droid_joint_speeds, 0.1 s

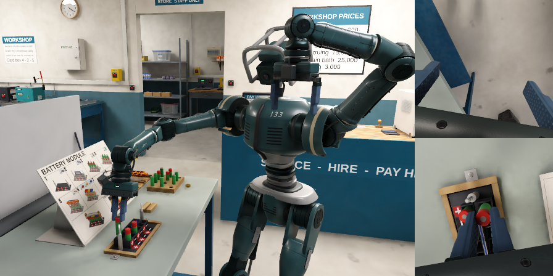R joints 81 26 -87 56 -96 70 -4, 645 -182 107, 21 14 -97, 56 -83 0, 17. L joints -8 138 44 99 -36 103 -141, 330 255 494, 0 0 -100, 0 100 0, 110. Torso joints 456. Base. Camera 1078 711 610, -67 -71 -23, -73 68 1

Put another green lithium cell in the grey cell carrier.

[-0.11, -0.04, -0.02, -0.08, -0.03, -0.12, -0.03, 1.00, 0.00, -0.01, 0.00, 0.00, 0.00, 0.00, 0.00, 0.00, 0.001, 0.000, 0.000, 0.00]
